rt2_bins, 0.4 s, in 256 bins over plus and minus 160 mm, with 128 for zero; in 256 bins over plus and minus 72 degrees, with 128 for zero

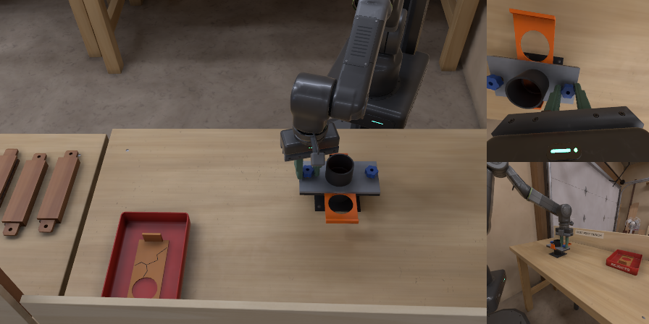R 556 -9 82, 0 0 -100, 58 -82 0, 26. Base. Camera 1215 213 972, -55 -32 -78, -43 90 -6

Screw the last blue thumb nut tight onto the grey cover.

0 128 128 128 128 128 127 169 128 128 128
